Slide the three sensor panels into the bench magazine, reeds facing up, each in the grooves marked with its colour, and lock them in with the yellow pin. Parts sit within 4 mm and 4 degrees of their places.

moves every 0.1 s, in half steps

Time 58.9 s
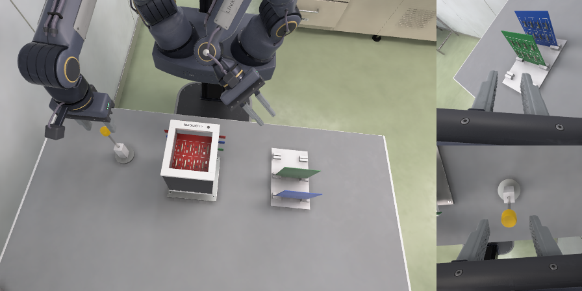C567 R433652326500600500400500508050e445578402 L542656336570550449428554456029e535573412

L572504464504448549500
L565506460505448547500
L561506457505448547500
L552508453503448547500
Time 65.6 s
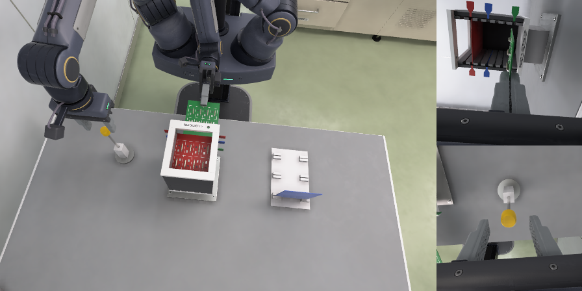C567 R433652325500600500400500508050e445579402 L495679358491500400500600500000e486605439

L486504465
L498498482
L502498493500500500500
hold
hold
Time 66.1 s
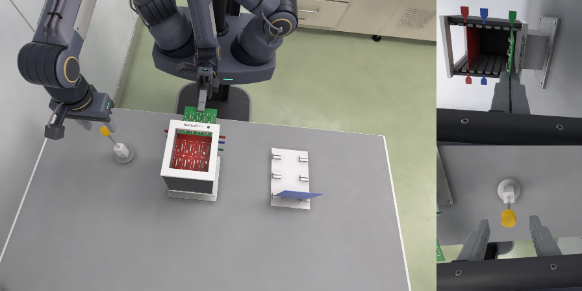C567 R433652326500600500400500508050e445579402 L494680355490500400500600500000e485606435

hold
hold
L505498503
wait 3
L502500499
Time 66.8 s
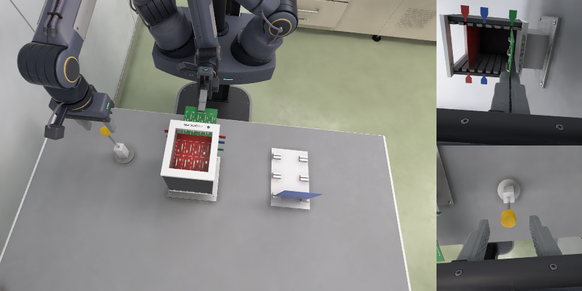C567 R433652326500600500400500508050e445579402 L494680355490500400500600500000e485606435

L501500496
L499500492
L501498491
L501498491
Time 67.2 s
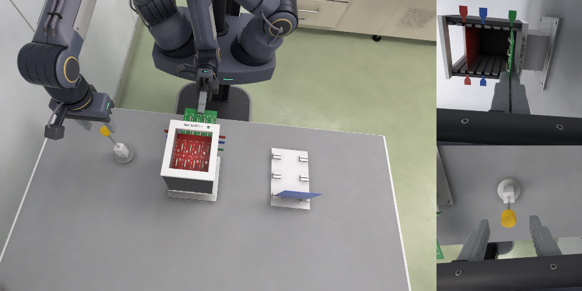C567 R433652326500600500400500508050e445579402 L494680353490500400500600500000e485606434

L501498491
L501498491
L501498491
L501500491
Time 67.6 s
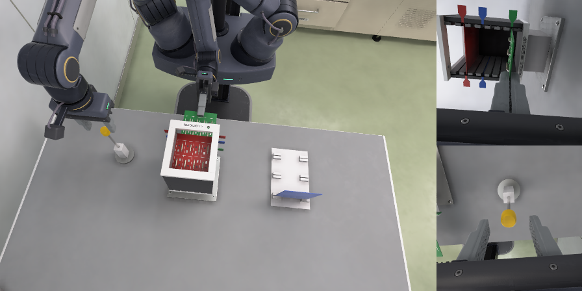C567 R433652326500600500400500508050e445579402 L493680350490500400500600500000e485606432

L501500491
L501498491
L501498491
hold
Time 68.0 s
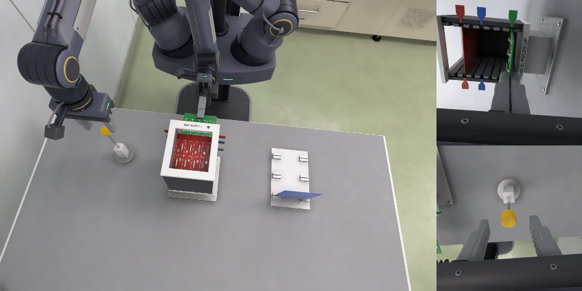C567 R433652326500600500400500508050e445579402 L493680348490500400500600500000e485606430

L501498497
hold
hold
hold
L502500493
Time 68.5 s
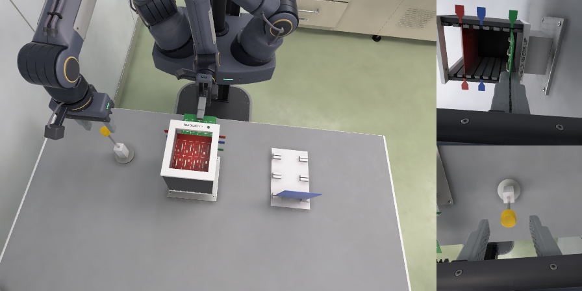C567 R433652326500600500400500508050e445579402 L493680348490500400500600500000e485606430

L501500479
L499498458e498506475
L496498444498498501500
L498498435
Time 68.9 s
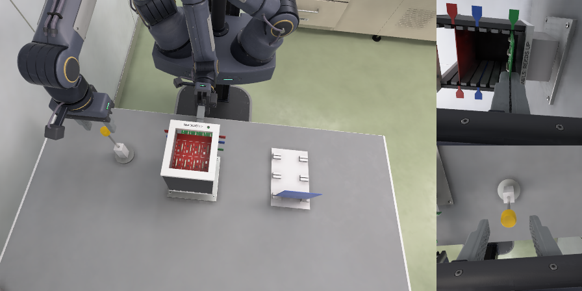C567 R433652326500600500400500508050e445579402 L492680338491499400500600499000e485608425

L498498429
L498498429501500502500
L498498435e505506458
L500498454e502506474
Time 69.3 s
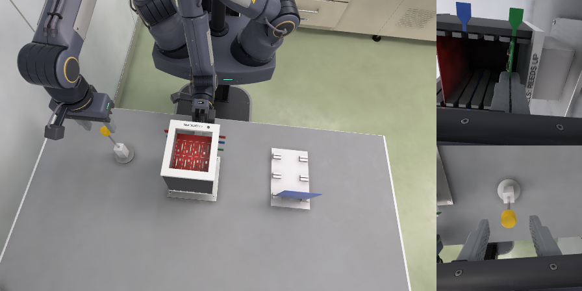C567 R433652326500600500400500508050e445579402 L491680324491500400499600500000e485609415

L501498470
L502498487
hold
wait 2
L503498501500498500514
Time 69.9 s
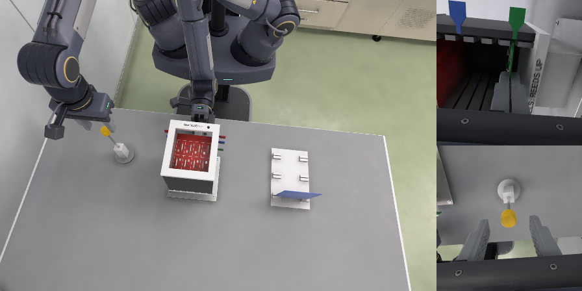C567 R433652326500600500400500508050e445579402 L491680321491500400499600500000e486610412

L503498501500498500508
hold
L503498503500500500500
hold
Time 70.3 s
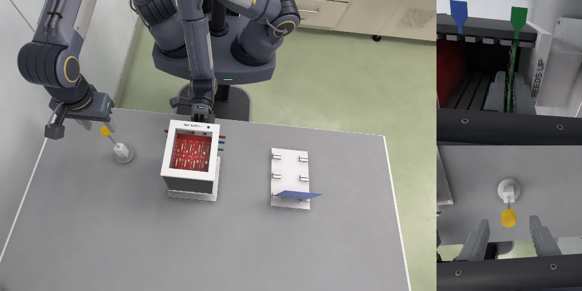C567 R433652326500600500400500508050e445579402 L491680321492500400500600500007e486609412

hold
L501498508
L503498522
L507498540
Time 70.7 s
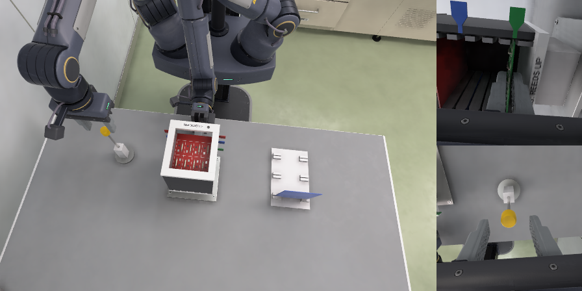C567 R433652326500600500400500508050e445579402 L491680323491500400500600500007e486609414

L510496556499496503500
L519484563500486513500
L536468560502472527500e523454543
L552456548504460539500
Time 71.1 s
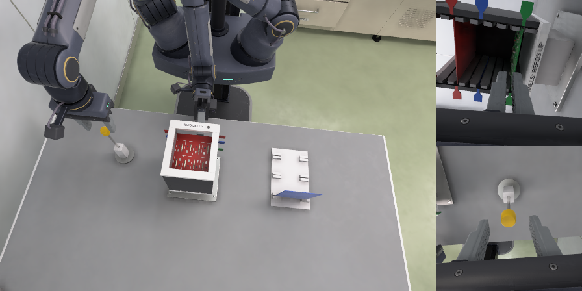C567 R433652326500600500400500508050e445579402 L495677334501500400491600500007e488604421

L561448537504452545500
L565444525503448547503
L570440515503446547500
L576440507505446547507
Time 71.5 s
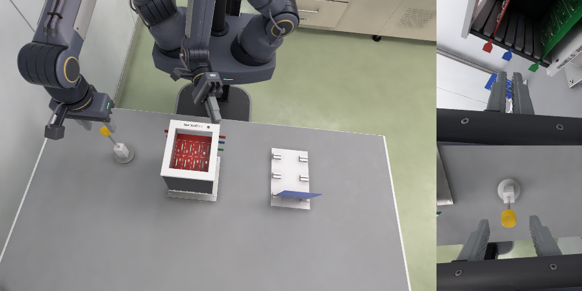C567 R433652326500600500400500508050e445579402 L508666340534509406461592494007e501589424

L580438501505446547500
L580442493505448547505
L579444484503448547500
L580448476503448547504
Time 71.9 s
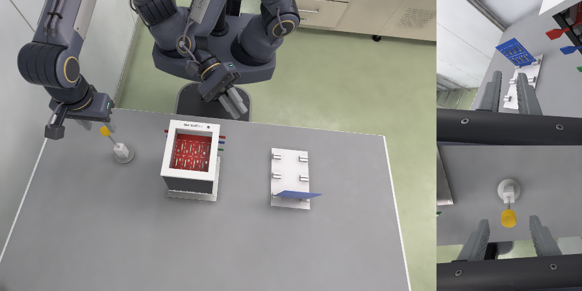C567 R433652326500600500400500508050e445579402 L524654338560528425437574478019e522576420

L580454467502448546500
L575462460502448546504
L572468455502448546500
L569476448504450545503
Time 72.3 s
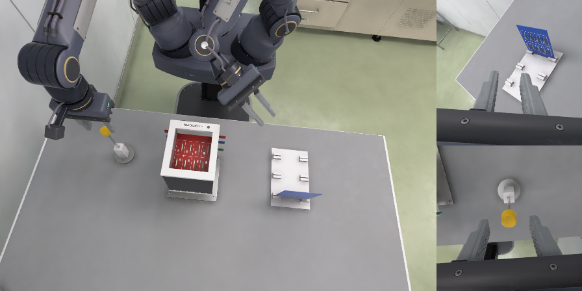C567 R433652326500600500400500509050e445578402 L539646330570552451428552453027e536573413

L567484442504450545500
L562494439502450546500
L555502438502450546500
L550512433503450547500
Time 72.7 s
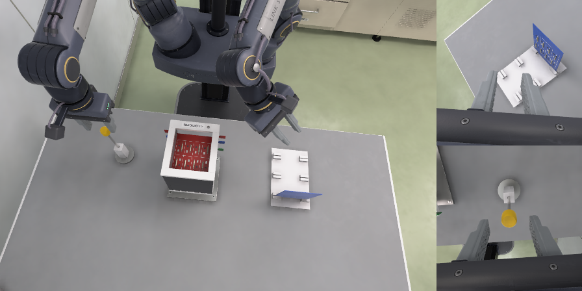C567 R433652326500600500400500508050e445578402 L552644317562576478437531429030e542576401

L546520430503450547500
L539528432502450546500
L534534436502450546500
L527542441502452546500
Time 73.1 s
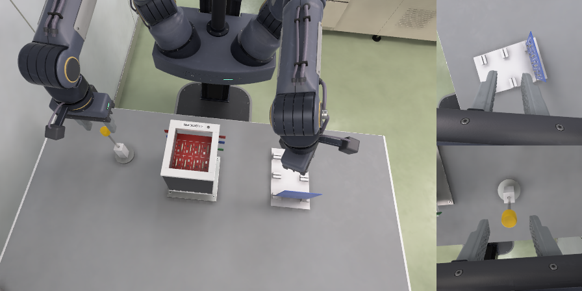C567 R433652325500600500400500508050e445578402 L560650303537593499459516410030e547586381

L522548446503450547500
L516556453504454543500
L510558465502464533500
L506554479501474523500
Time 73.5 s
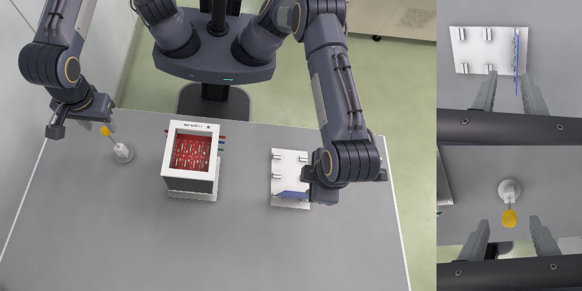C567 R433652325500600500400500508050e445578402 L564661293507599509486510402030e556600366

L501544491500486513500
L500526500497496505500
hold
L501500502
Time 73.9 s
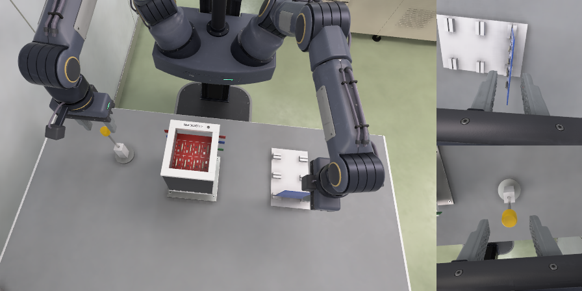C567 R433652326500600500400500508050e445578402 L564667291500600509492509401030e558602364

L499498503500500500500
hold
L499502503
L499510503
L499520503500500500489
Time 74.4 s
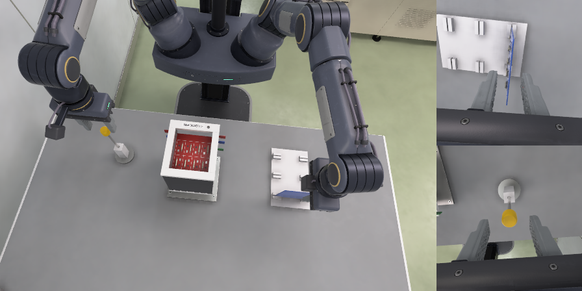C567 R433652326500600500400500508050e445578402 L564668291500600509492509401030e558602364

L497528503
L497528503500500500484
L499522504
L499514504
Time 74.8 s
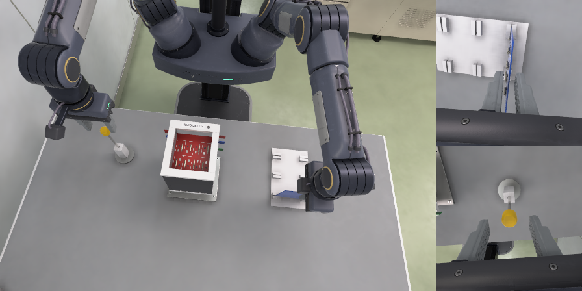C567 R433652325500600500400500508050e445578402 L564674291500600509492509401014e558603364

hold
hold
L501498502
L501498502500500500486
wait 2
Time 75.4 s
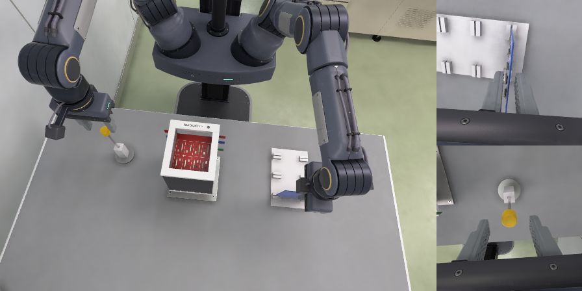C567 R433652326500600500400500508050e445578402 L564675291500600509492509401014e558603363

hold
hold
hold
hold
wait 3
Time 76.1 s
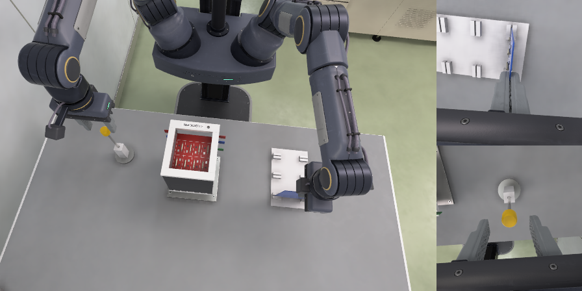C567 R433652326500600500400500508050e445578402 L564675292500600509491509401000e558603363

L499498503
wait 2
L498484501
L498470501499502498500
L499454504500506494500
L499448511498512488500
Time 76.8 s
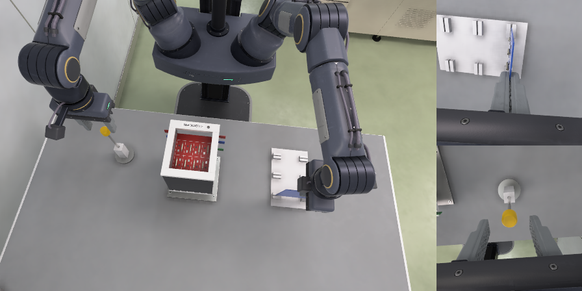C567 R433652325500600500400500508050e445578402 L563670292502600509490510401000e557602364

L497454524498526475500
L497466541498542463500
L494476552496550455500
L490478560495552453500
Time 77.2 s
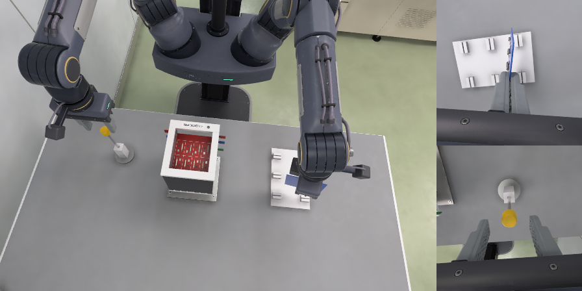C567 R433652326500600500400500509050e445578402 L563662298527596503467513406000e549592374

L487482568497552453500
L483486571497550453500
L475490578497552453500
L472490581497550453500
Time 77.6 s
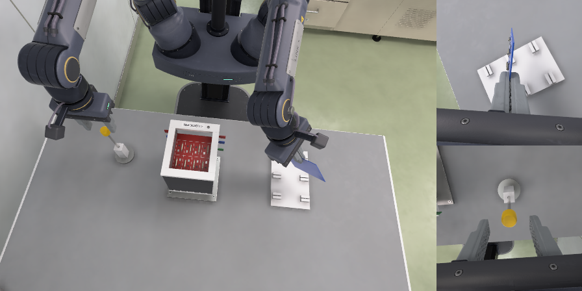C567 R433652326500600500400500508050e445578402 L559660312555582485442526423000e541580392

L465492585497552453500
L462496584497550453500
L456498584497552453500
L450500584497552453500
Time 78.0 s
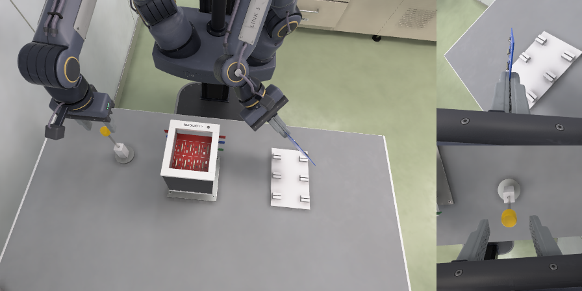C567 R433652326500600500400500508050e445578402 L551659330569559459429547448000e534574410

L447502581496550455500
L441504576495550453500
L436506574497550453500
L434506568497550453500
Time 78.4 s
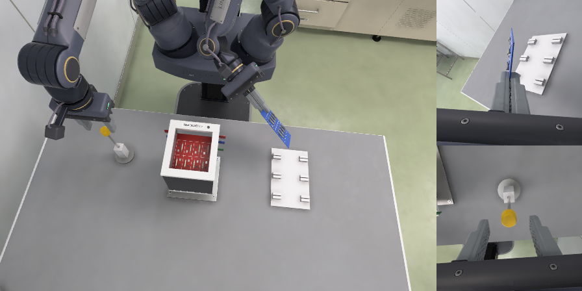C567 R433652326500600500400500508050e445579402 L539660346565534432434569472000e523575424

L430508563497550453500
L428508557496550455500
L424510550497552453500e452530535
L424512544497552453500e463524504
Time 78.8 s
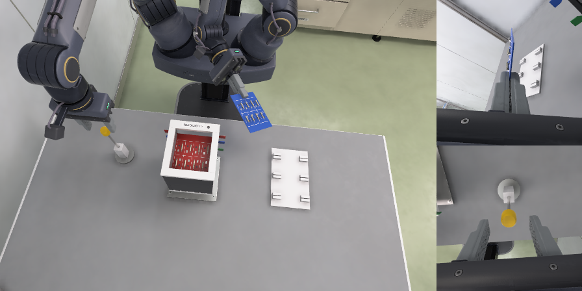C567 R433652326500600500400500508050e445579402 L523661358543513410454588491000e511581437

L425514533498550454500e464524493
L424512525496550455500e463526495
L423512515496550455500e465528501
L423514504496548455500e468524492
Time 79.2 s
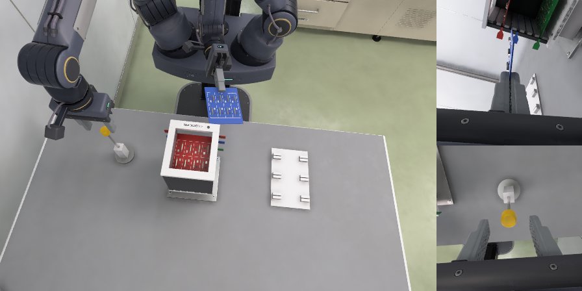C567 R433652326500600500400500508050e445579402 L507664363510502401484599500000e504587436

L427512484498536467500e474520479
L440510465498522482500
L459506459
L480504466
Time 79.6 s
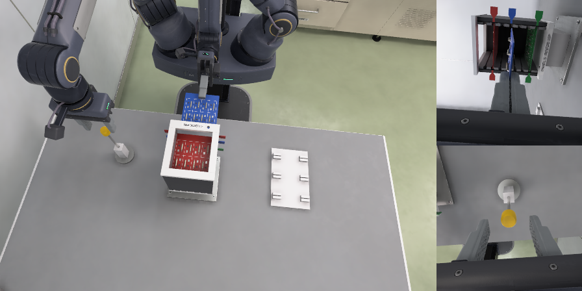C567 R433652325500600500400500508050e445579402 L494667357491500400501600500000e499590431

L498500482500500500500
L502498493
hold
hold
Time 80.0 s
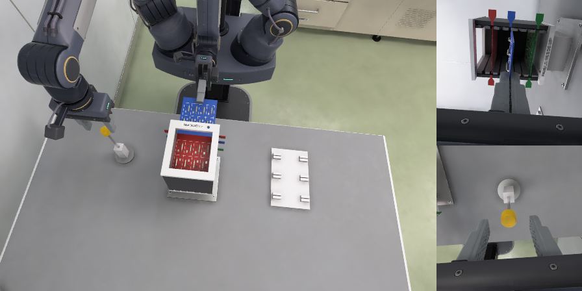C567 R433652326500600500400500508050e445579402 L493667355491500400501600500000e499590429

hold
hold
hold
L505500503
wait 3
L502498499
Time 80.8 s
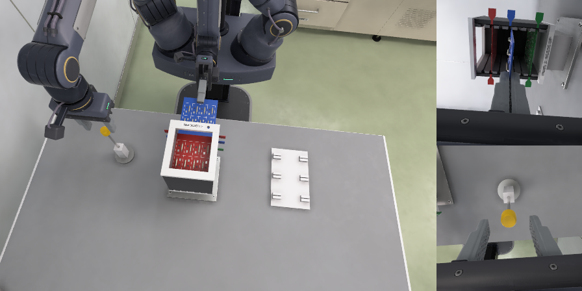C567 R433652326500600500400500508050e445579402 L494667355491500400501600500000e499590429

L503496495
L502496493499500503500
L501496491
L501496491
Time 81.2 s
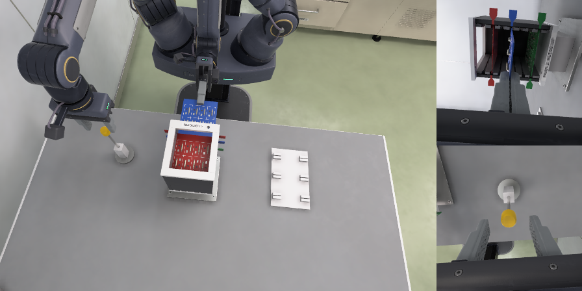C567 R433652326500600500400500508050e445579402 L494666353491500400500600500000e499590428

L501498491
L502500493
L501498491
L501498491
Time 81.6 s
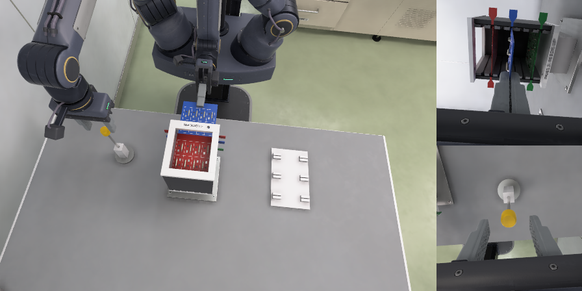C567 R433652326500600500400500508050e445579402 L493666351491500400500600500000e499590427

L501498491
L501498491
L501498491
L500498494
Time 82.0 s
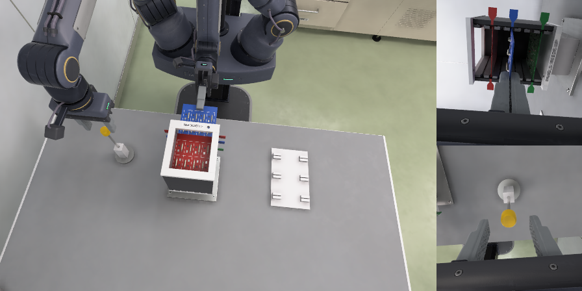C567 R433652326500600500400500508050e445579402 L493666348491500400500600500000e499590425

hold
hold
hold
L502498493
L501500479
